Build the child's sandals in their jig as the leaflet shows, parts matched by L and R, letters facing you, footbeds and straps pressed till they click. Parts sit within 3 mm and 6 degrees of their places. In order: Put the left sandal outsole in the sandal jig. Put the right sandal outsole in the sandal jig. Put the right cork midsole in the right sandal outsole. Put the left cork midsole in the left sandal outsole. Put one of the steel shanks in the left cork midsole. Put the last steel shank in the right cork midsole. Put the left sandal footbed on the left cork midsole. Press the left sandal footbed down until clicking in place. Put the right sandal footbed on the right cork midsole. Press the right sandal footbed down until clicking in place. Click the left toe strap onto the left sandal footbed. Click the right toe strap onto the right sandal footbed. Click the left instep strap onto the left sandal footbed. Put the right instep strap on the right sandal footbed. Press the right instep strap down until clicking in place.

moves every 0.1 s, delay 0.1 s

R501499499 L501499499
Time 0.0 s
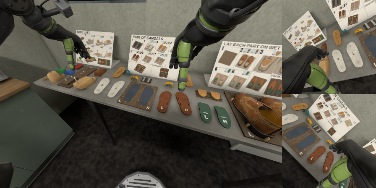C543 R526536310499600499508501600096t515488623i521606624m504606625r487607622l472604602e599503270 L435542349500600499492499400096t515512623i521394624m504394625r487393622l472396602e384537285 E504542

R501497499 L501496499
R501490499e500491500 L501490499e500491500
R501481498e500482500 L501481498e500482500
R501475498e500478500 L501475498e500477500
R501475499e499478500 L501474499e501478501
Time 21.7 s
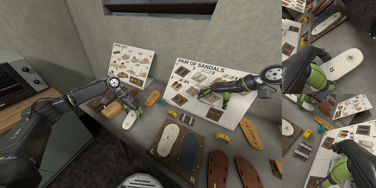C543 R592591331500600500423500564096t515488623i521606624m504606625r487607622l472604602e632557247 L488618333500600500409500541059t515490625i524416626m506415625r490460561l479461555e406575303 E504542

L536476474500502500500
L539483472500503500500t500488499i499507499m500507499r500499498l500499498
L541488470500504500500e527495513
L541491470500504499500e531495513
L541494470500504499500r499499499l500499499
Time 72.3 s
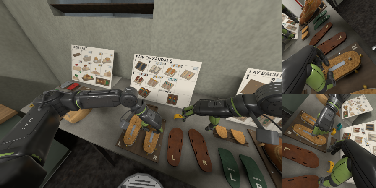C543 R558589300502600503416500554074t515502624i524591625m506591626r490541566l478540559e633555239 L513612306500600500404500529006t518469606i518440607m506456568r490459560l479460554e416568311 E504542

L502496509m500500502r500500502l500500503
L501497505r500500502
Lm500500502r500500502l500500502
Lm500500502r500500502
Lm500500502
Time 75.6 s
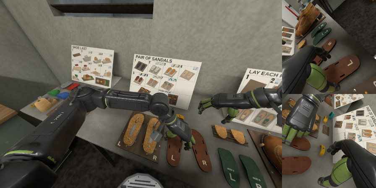C543 R578588308502600502421500561074t515502624i524591625m506591626r490541566l478540559e634554230 L539611292500600500408500538073t515497625i524409625m506409625r490460566l479461560e444567316 E504542

L507516511500499500500
L506520508t500503500i500497500
L501518503
L499513499
L498508499t500495500i500505500m500506500
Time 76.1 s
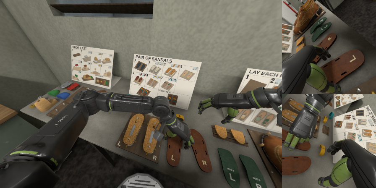C543 R578588308502600502421500562074t515502624i524591625m506591626r490541566l478540559e633554230 L541619295500600499407500538079t515501625i524406626m506406625r490460566l479461560e445572315 E504542

Lt500489500i500511500m500512500
Lt500489500i500511500
L499500499t500498500i500499500m500501500
Lt500494500i500499500m500501500r500500499l500500498
Lt500489500i500502500m500503500r500500497l501500497
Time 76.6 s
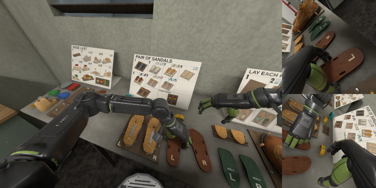C543 R578588308502600502421500562074t515502624i524591625m506591626r490541566l478540559e634554230 L542621295500600500407500538066t515495624i524415626m506415625r490460566l479461560e445573315 E504542

Lt500488500i499506500m500505500
L499499499t500488500i499506500m500507500r500500497l501499497
L499494499m500508500r500500497
L496488498i500505500m500508499l501500498
L483479493r500500497l500500498
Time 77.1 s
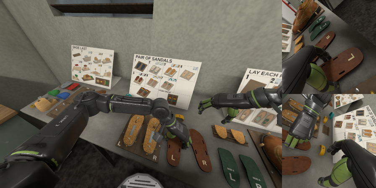C543 R578588308502600502421500562074t515502624i524591625m506591626r490541566l478540559e633554230 L541620295500600500407500538064t515493625i523415626m506414626r490460562l479460556e445573315 E504542

L469474489e473483502
L459477491500499500500t500488500r500499497l500500498
L454482499
L454488509r500499498l500499498
L456492517500499501500
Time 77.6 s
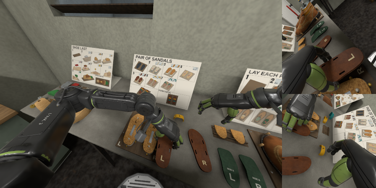C543 R578588308502600502421500561074t515502624i524591625m506591626r490541566l478540559e634554230 L525610292500600500407500537063t515494625i524415626m506415625r490459558l479460553e429567315 E504542

L458495523
L460497528500499500500r500499499l500499499
L462500531
L464502530
L469504525500499501500r499499499
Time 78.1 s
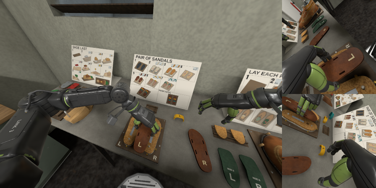C543 R579588308502600502421500562074t515502624i524591625m506591626r490541566l478540559e634554230 L503607306501600500406500535063t515494625i524415626m506415625r490458557l478459551e407566307 E504542

L475505519e486498491
L484505511
L491503505
L496501501
hold
